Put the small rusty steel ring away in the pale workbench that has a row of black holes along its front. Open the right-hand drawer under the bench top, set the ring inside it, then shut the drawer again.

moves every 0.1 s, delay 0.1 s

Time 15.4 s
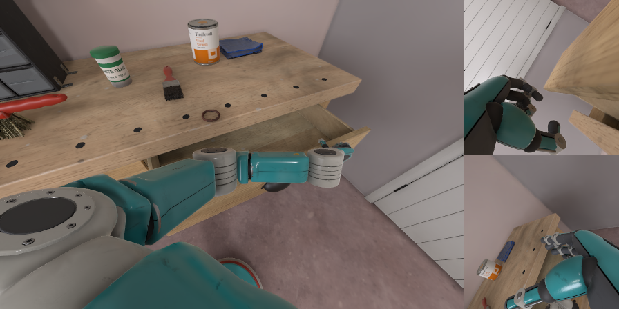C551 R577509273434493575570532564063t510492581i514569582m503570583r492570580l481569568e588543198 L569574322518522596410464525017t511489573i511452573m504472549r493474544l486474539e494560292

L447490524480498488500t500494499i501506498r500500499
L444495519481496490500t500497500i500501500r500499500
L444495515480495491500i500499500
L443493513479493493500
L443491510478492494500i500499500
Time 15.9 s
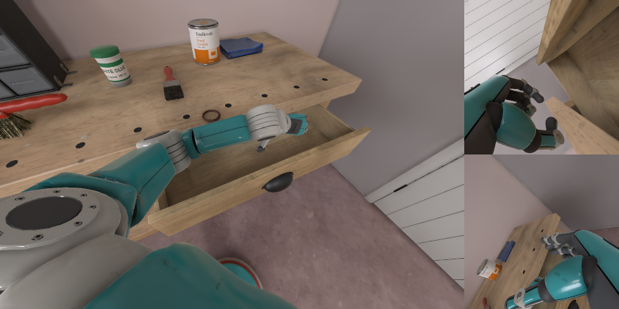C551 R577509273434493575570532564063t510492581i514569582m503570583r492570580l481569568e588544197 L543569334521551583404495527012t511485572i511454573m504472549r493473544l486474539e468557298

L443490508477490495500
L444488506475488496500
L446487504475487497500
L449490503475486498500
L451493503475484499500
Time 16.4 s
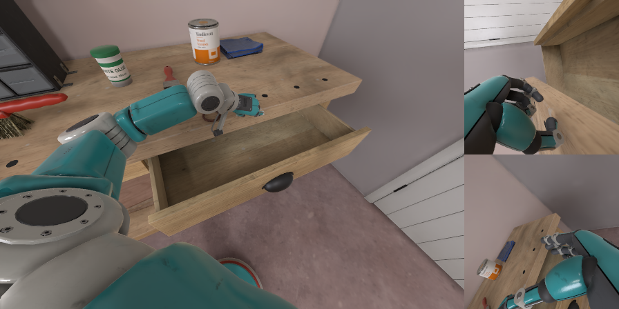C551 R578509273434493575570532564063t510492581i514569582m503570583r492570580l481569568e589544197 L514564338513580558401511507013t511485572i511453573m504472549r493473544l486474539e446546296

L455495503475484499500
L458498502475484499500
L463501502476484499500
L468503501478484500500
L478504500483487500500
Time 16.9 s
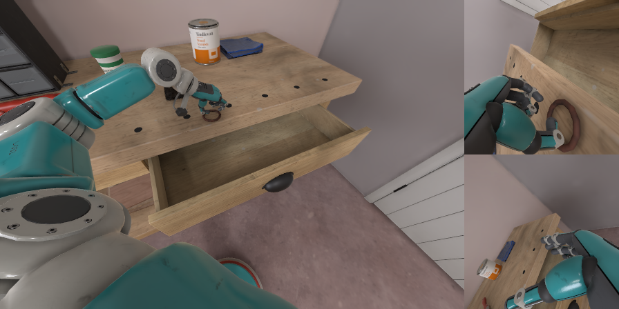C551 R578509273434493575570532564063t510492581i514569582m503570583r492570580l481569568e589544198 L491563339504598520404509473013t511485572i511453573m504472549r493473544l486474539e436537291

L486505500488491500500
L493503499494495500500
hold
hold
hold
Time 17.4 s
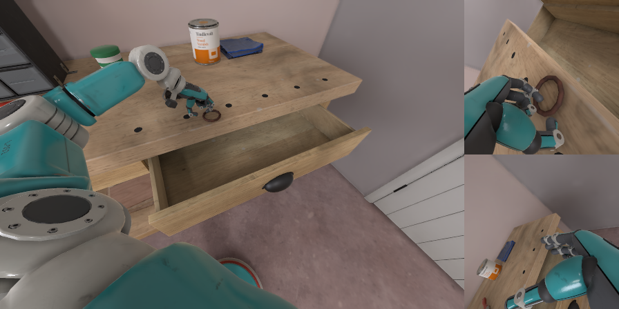C551 R578509273434493575570532564063t510492581i514569582m503570583r492570580l481569568e589544197 L484564339502600501409503458013t511485572i511453573m504472549r493473544l486474539e435536290

hold
hold
L501500498
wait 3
L500501498499500500500
L500503498499500501500
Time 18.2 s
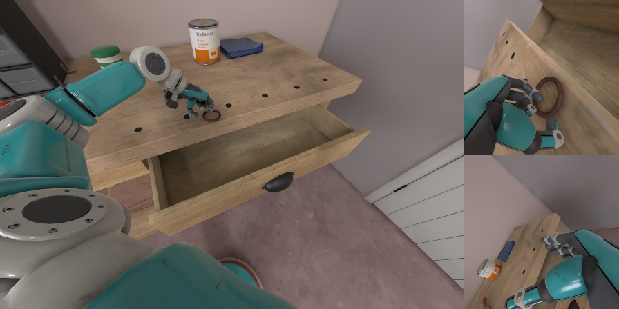C551 R578509273434493575570532564063t510492581i514569582m503570583r492570580l481569568e589544197 L485565338502600501409502458013t511485572i511453573m504472549r493473544l486474539e435536290

L500505498
L500505498
L500505498
L499505499
L499505499
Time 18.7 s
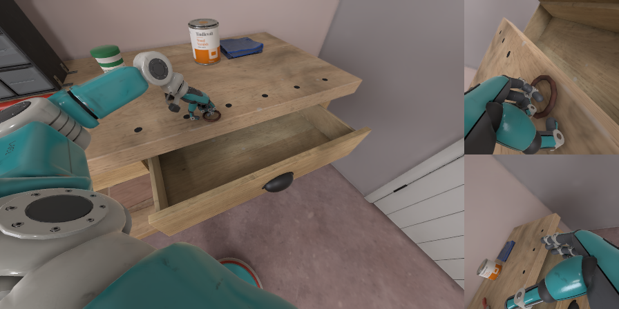C551 R578509273434493575570532564063t510492581i514569582m503570583r492570580l481569568e589544197 L485567338501600500409501458013t511485572i511453573m504472549r493473544l486474539e435537290

L500505498
L500506498
L499499499i500499501
Lt501500501
L500499499
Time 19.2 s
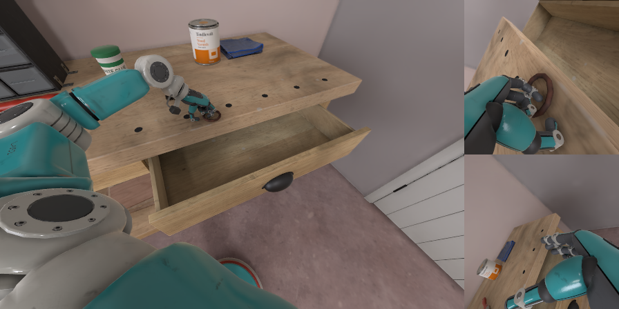C551 R578509273434493575570532564063t510492581i514569582m503570583r492570580l481569568e589544198 L485568339501600501409501458013t510485572i511453573m504472549r493473544l486474539e435538291

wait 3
L500501498
L500502499
hold
Li499500501
hold
hold
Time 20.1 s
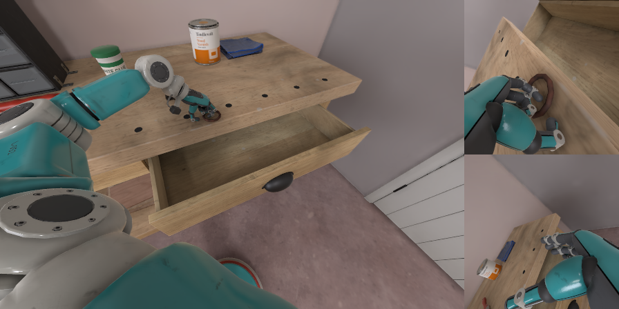C551 R578509273434493575570532564063t510492581i514569582m503570583r492570580l481569568e589544198 L485568339501600501409501458013t511485572i511453572m504472549r493473544l486474539e436538291

Lt500495500i500504500
hold
Li500505500
L499501498i500504501
Li500504501
Lt500503501i500504501
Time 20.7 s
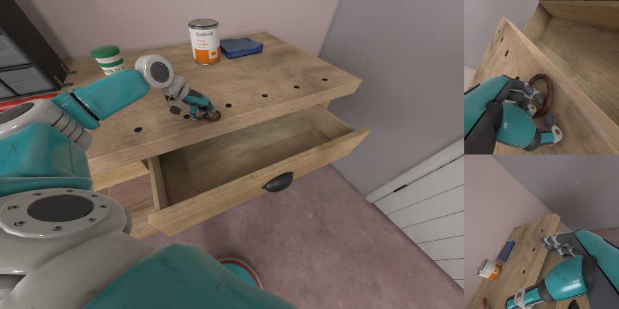C551 R578509273434493575570532564063t510492581i514569582m503570583r492570580l481569568e589544198 L485568338501600501409501458007t511481572i511458572m504472549r493473544l486474539e435538290

Li500504500
Lt500503500i500504500
L498501499i500504500
Li500504501
Li500504501
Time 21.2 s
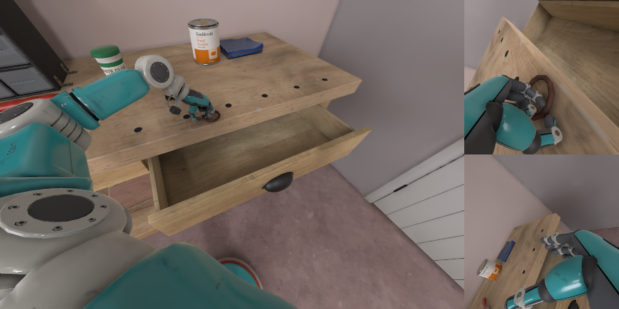C551 R578509273434493575570532564063t510492581i514569582m503570583r492570580l481569568e589544198 L485568338501600501409501458006t511483572i512463572m504472549r493473544l486474539e435538290

Lt500499500i500502500
Lt501492499i501504498r500500499
Lt502487496i502508495m500500498r500500498l501500498
Lt502485494i502511492
L500501499r500500498
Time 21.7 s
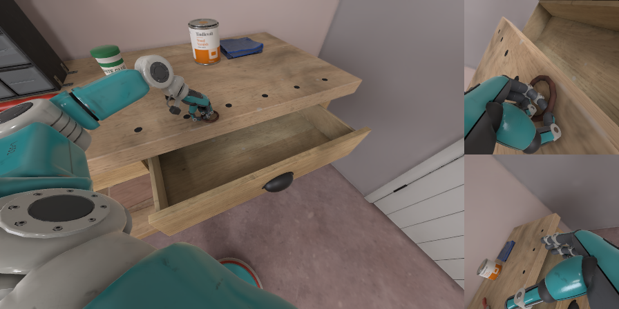C551 R578509273434493575570532564063t510492581i514569582m503570583r492570580l481569568e589544198 L485569338501600500409501458000t511479571i513467572m504472548r493473543l486474539e435537290

Li503511492m500500498r500500498l500500498
hold
Lm501500498r500500498
Lm500500498l500500498
hold
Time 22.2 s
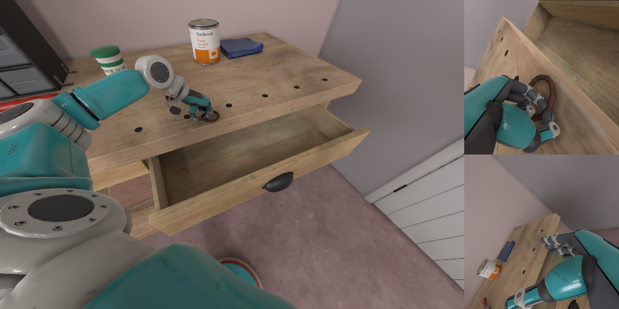C551 R578509273434493575570532564063t510492581i514569582m503570583r492570580l481569568e589544198 L485569338501600500409501458000t511478571i513467572m504472545r493473540l486474536e436538291

Lm500500498r500500498l500499499
hold
L500499499
L500497499
L500495499
L499490498
L499485498
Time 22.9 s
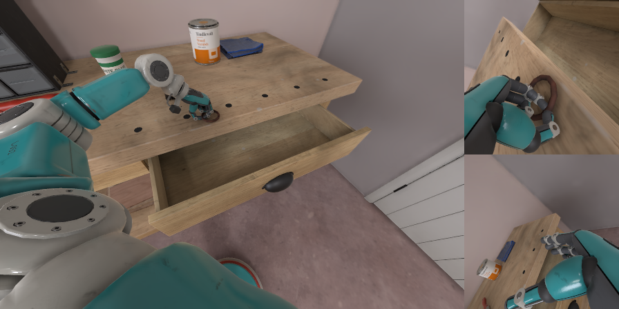C551 R578509273434493575570532564063t510492581i514569582m503570583r492570580l481569568e589543197 L485568338501600500409501458000t511478571i513467572m504472542r493473538l486473534e436538290

L499484498
L499487498
L500492498
hold
Li503512491m500499499r500499499l500499499
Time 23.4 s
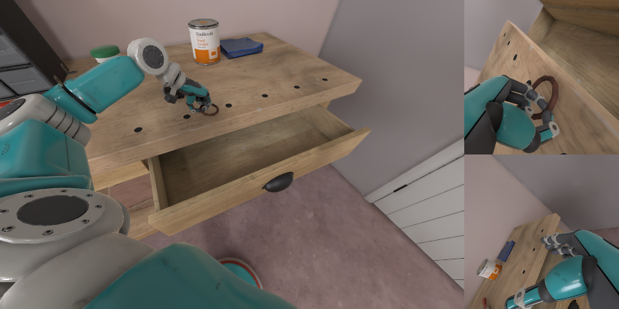C551 R578509273434493575570532564063t510492581i514569582m503570583r492570580l481569568e589544197 L485562338501600500409501458000t511478571i513467572m504472542r493473538l486473534e436536291

L499500499
hold
hold
L507497495501501501500
L517495490503502502500
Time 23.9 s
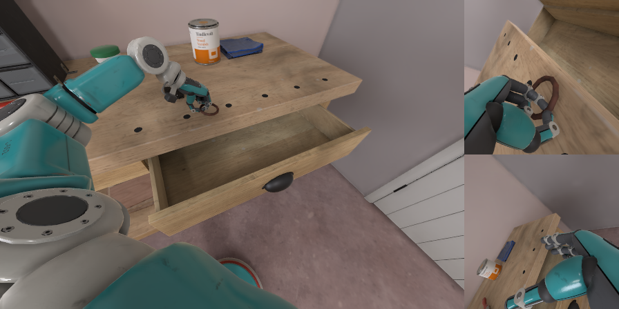C551 R578509273434493575570532564063t510492581i514569582m503570583r492570580l481569568e589544197 L485562338501600500409501458000t511478571i513467573m504471542r494472537l485472533e436536291

L528497485504503502500
L536501481505504503500
L539508478505505503500
L539514479505504503500
L534524485505503502500
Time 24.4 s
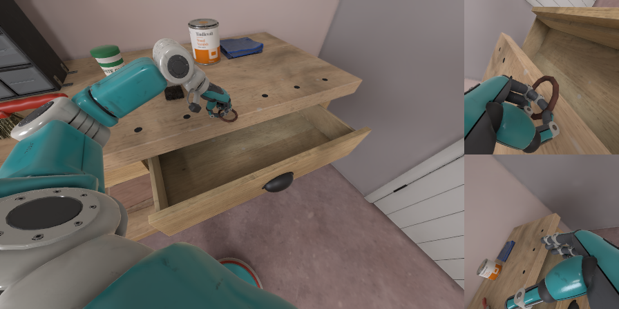C551 R578509273434493575570532564063t510492581i514569582m503570583r492570580l481569568e589544197 L500562331497600508407499464000t511478571i513467573m504471542r494472537l485472533e441540295

L528533492506503502500
L521539498505503502500
L516540502505502502500
L512540504505502501500
L510540505505502501500t501489495i503512490r500499500
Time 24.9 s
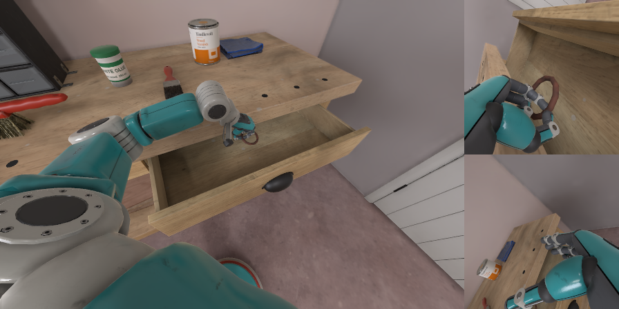C551 R578509273434493575570532564063t510492581i514569582m503570583r492570580l481569568e588544197 L514579328493598517405498469000t511478571i513467573m504471542r494472537l485472533e450550297

L508539506505501501500
L505537506505499501500
L500533507505495501500
L496528508505492501500
L494523507504492500500
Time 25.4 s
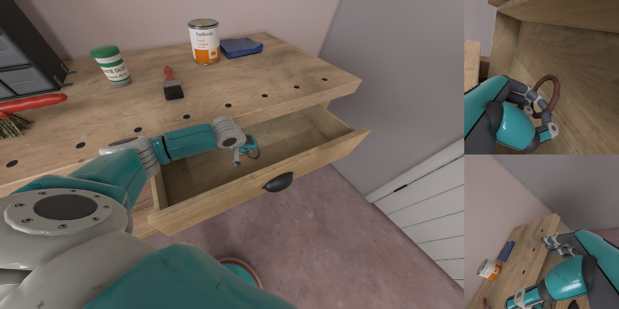C551 R578509273434493575570532564063t510492581i514569582m503570583r492570580l481569568e588544197 L517599332491596525405499468000t510477571i513467573m504471542r494471537l485472533e456559294

L495518505502494500500
L497510502501496500500
hold
hold
hold
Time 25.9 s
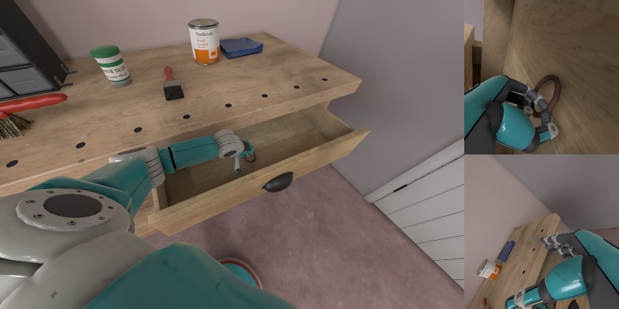C551 R578509273434493575570532564063t510492581i514569582m503570583r492570580l481569568e588544197 L516607335488595528409500459000t510477571i513467573m504471542r494471537l485472533e458563292

hold
Lt504489495i503512489
L498499500
hold
hold
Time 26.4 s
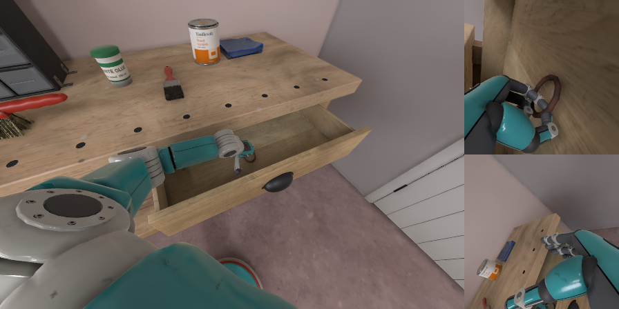C551 R578509273434493575570532564063t510492581i514569582m503570583r492570580l481569568e588544197 L515607335488595528409500459000t510477571i513467572m504471542r494471537l485472533e458563292

hold
L499500499
L499503499
L499505499
L499505499
L500504499
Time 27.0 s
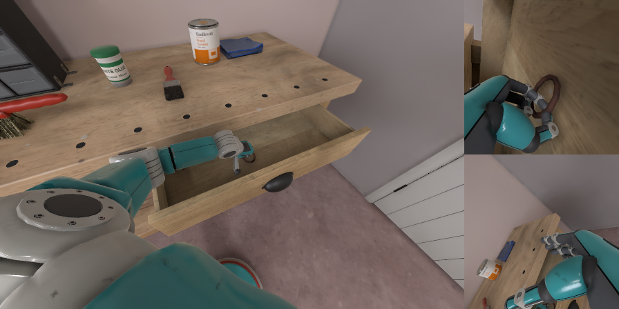C551 R578509273434493575570532564063t510492581i514569582m503570583r492570580l481569568e588544197 L515609335488595528409500459000t510477571i513467572m504471542r494471537l485472533e458563292

L500504499
L499505499
L499505499
L499505499
L499505499
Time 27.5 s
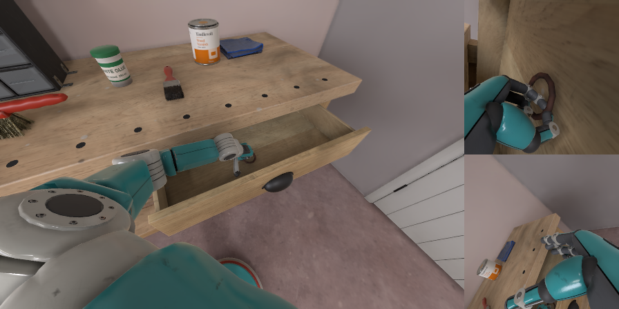C551 R578509273434493575570532564063t510492581i514569582m503570583r492570580l481569568e588544197 L515611335488595528409500459000t511478571i513467572m504471542r494471537l485472533e459564291

L499499499
hold
hold
hold
hold
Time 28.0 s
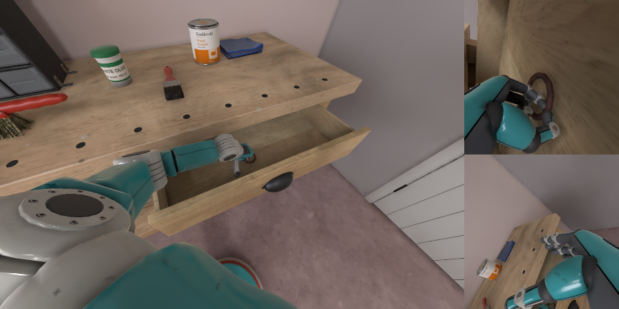C551 R578509273434493575570532564063t510492581i514569582m503570583r492570580l481569568e588544197 L515612335488595528409500459000t511478571i513467572m504471542r494471537l485472533e459564291

hold
Lt503489496i503511491
Lt501495498i501506496
Lt500501500i501500500
Lt500502500i500498500
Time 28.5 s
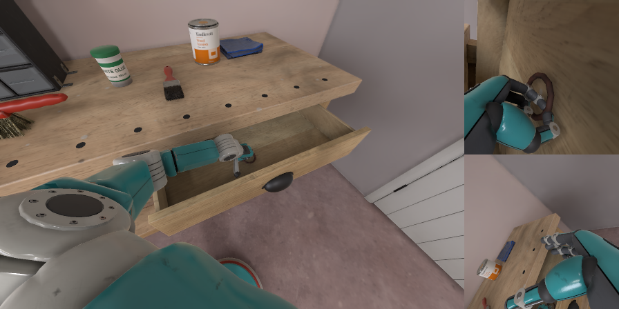C551 R578509273434493575570532564063t510492581i514569582m503570583r492570580l481569568e588544197 L515612335488595528409500459000t511478571i513467572m504471542r494471537l485472533e459564291

Lt499504500i499496500
Lt499507500i498488500m500500502r500501501l500501501
Lt500506501m500500504r500501503l500501502
Lt501501501i499493501m500501505r500501505l501501504
Lm500500505r500501504l500501502
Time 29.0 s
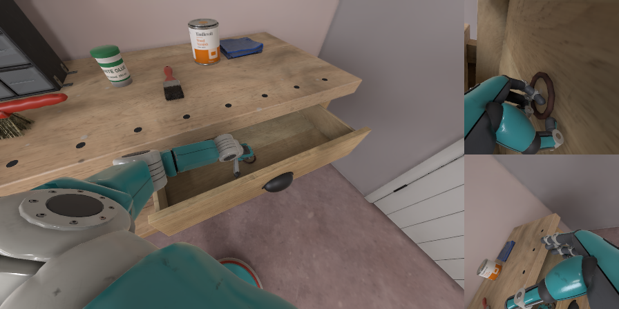C551 R578509273434493575570532564063t510492581i514569582m503570583r492570580l481569568e588544197 L515612335488595528409500459012t510486572i512457572m504471544r494472538l485473534e459564291

L499494498r500500502l500500501
L500486497t500498500r500501502l500501502
L504475497500502501500t500499500
L508465497500504501500
L513458497500506503500r500500501l500500501
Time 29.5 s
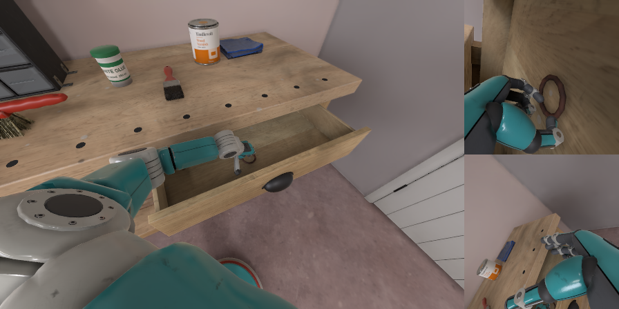C551 R578509273434493575570532564063t510492581i514569582m503570583r492570580l481569568e588544197 L516606334487595528408500460011t511484572i511455573m504471548r494474543l486474538e458563292

L520456496501509506500
L526458490502509508500m500500501
L528461480504508510500
L529466471506506511500
L529472465508504512500
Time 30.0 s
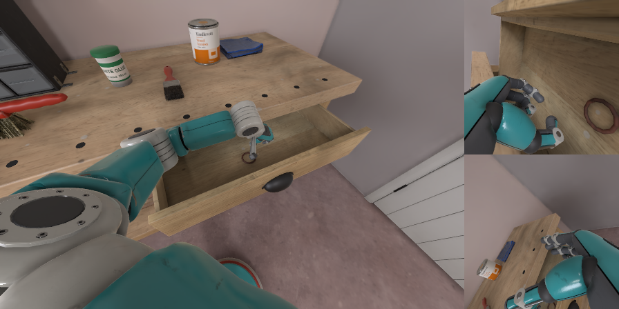C551 R578509273434493575570532564063t510492581i514569582m503570583r492570580l481569568e588544197 L527585330481592533404490472011t511484572i511455573m504471549r494474544l486474539e466556299

L528478461510503512500
L528485458513503512500
L527498458516504511500
L525514459519505511500
L519529463521507510500
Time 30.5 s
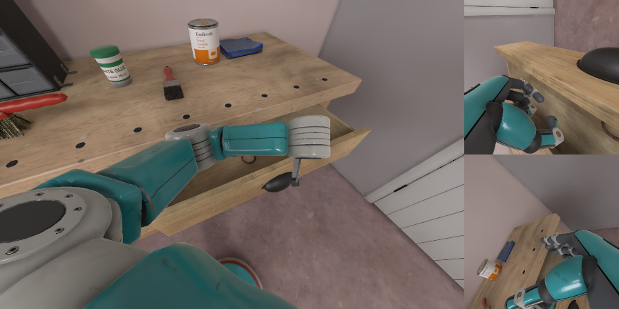C551 R577509273434493575570532564063t510492581i514569582m503570583r492570580l481569568e588544197 L542575310465577553406475475011t511484572i511455573m504471549r494474544l486474539e487554298

L513539467522508509500
L503543473522509509500e516515480
L493542480523510508500
L487535490520509507500
L485525500514507505500
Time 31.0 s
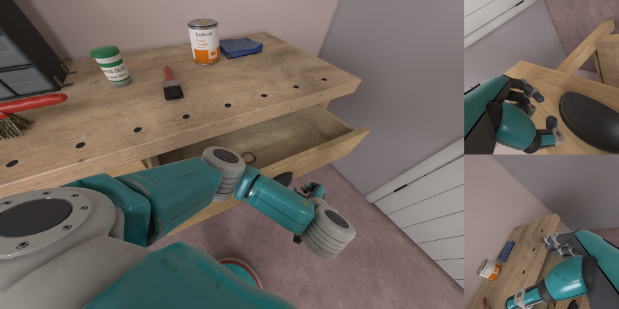C551 R577509273434493575570532564063t510492581i514569582m503570583r492570580l481569568e588543198 L547593296465543583408468477011t511484572i511455573m504471549r494474544l486474539e498562288

L488514505508504503500
hold
hold
hold
L496499506
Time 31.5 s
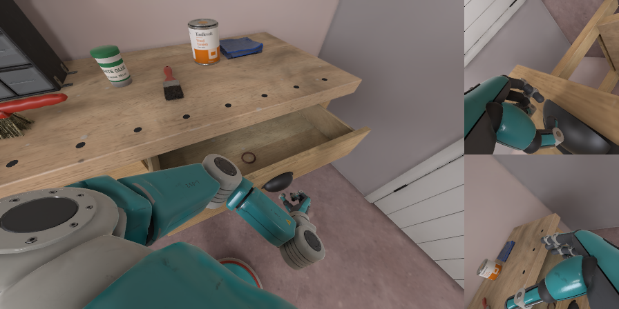C551 R577509273434493575570532564063t510492581i514569582m503570583r492570580l481569568e588543198 L544600297469529590408467479011t511484572i511455573m504471549r494474544l486474539e496565287

L493499513500499499500
L489499521
L487499527
L482500537t499501501
L479500544
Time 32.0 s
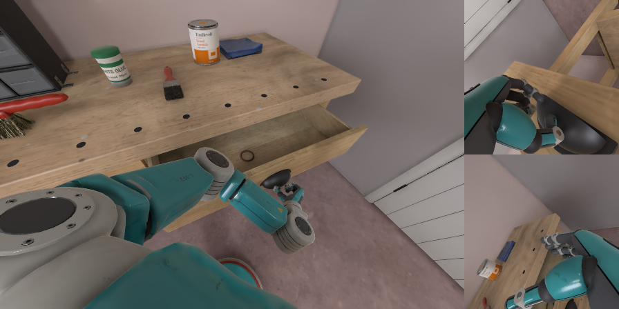C551 R577509273434493575570532564063t510492581i514569582m503570583r492570580l481569568e588543199 L540600304468529590408468478011t512483571i511455573m504471549r494474544l486474539e491563292

L478500547t499502502
L478500546e478485515
L478500545t499501502
L478499545
L478499544
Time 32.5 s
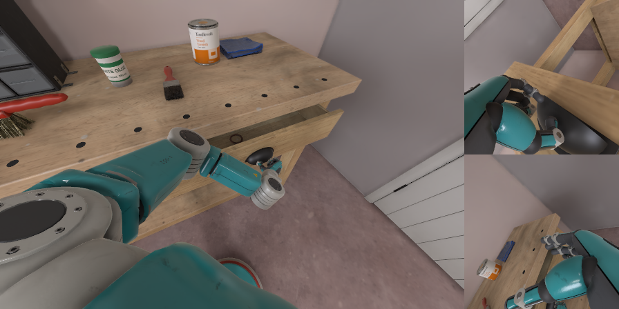C551 R577509273434493575570532564063t510492581i514569582m503570583r492570580l481569568e588543198 L530600326468529590408467478012t511484572i511455573m504471549r494474544l486474539e479557299

L479499542
L482499537
L484499531
L488499523
L491499515
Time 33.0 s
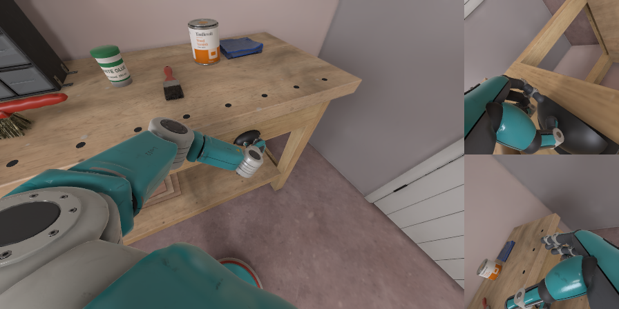C551 R577509273434493575570532564063t510492581i514569582m503570583r492570580l481569568e588543198 L521600346468529590408467478011t511484572i511455573m504471549r494474544l486474539e473553301

L494499508
hold
Lt499502501
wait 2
L498500501
L497500503
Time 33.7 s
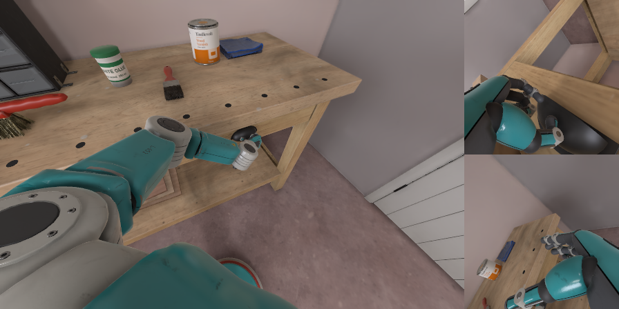C551 R577509273434493575570532564063t510492581i514569582m503570583r492570580l481569568e588543198 L519600350468529590408467478011t511483572i511455573m504471549r494474544l486474539e472553301

L496500505
L496500506t499503501
L496499506
L496499506
L496499506
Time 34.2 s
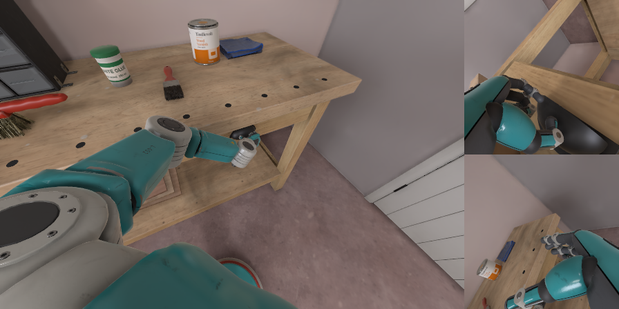C551 R577509273434493575570532564063t510492581i514569582m503570583r492570580l481569568e588543198 L518600353468529590408467478012t511484572i511455573m504471549r494474544l486474539e472553301

L496499506
L495499506t499502501
L495500508
L494500509
L499500500
